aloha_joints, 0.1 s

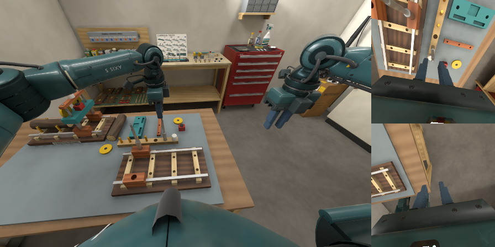R joints 109 72 -93 117 -78 100 -134, 378 -322 237, 0 0 -100, -2 -100 0, 30. L joints 98 17 -91 76 -83 93 -32, 523 55 204, 0 0 -100, 100 -1 0, 26. Torso joints 437. Base. Camera 112 -8 511, 73 -7 -67, -10 -100 0
[1.703, 0.298, -1.582, 1.319, -1.457, 1.625, -0.554, 0.24, 1.898, 1.263, -1.630, 2.037, -1.361, 1.752, -2.334, 0.27, 0.437, 0.000, 0.000, 0.000]

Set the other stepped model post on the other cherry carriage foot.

[1.672, 0.294, -1.596, 1.317, -1.473, 1.601, -0.546, 0.24, 1.898, 1.262, -1.630, 2.036, -1.361, 1.752, -2.334, 0.27, 0.437, 0.000, 0.000, 0.000]
